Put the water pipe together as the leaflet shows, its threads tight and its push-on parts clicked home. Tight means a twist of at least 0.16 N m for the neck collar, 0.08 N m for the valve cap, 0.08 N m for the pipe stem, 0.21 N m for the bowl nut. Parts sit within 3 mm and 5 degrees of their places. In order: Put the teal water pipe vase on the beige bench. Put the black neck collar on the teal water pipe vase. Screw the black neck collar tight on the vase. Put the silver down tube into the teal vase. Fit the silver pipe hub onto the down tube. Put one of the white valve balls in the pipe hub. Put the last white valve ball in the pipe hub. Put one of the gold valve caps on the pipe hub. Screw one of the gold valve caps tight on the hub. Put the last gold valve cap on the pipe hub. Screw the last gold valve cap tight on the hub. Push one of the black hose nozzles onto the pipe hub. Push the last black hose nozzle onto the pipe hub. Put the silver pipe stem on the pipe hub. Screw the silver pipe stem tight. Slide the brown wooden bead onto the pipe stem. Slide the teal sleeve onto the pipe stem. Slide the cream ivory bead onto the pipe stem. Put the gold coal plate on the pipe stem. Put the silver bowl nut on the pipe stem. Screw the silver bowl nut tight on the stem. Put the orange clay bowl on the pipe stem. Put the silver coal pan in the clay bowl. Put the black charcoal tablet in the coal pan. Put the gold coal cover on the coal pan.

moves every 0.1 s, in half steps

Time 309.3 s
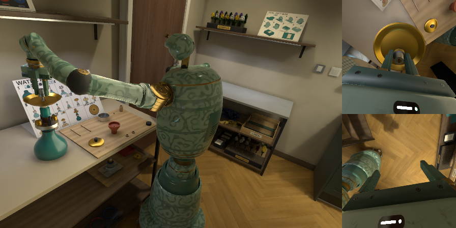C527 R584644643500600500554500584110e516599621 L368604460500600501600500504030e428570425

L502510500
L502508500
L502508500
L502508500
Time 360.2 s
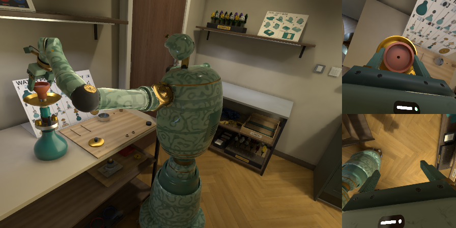C527 R584644643500600500554500584110e516599621 L366595461454586522543499591073e441576404

L500510500
L500514500
L500516500
hold
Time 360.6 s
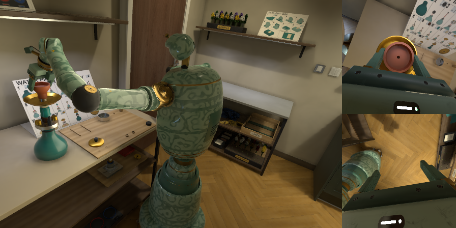C527 R585644643500600500554500584110e516599621 L366595461453586522542499591073e442576404

hold
L498518499
L498520499
L495522497
L495524497
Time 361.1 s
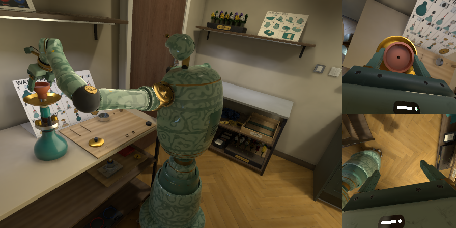C527 R585644643500600500554500584110e516599621 L366595461453585523543499590073e442576403

L495526497
L495526497
L493528496
hold
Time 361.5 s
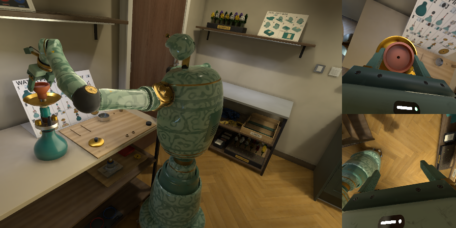C527 R585644643500600500554500584110e516599621 L366595461453585523543499590073e442577403

L495526497
L495526497497498495500
hold
hold
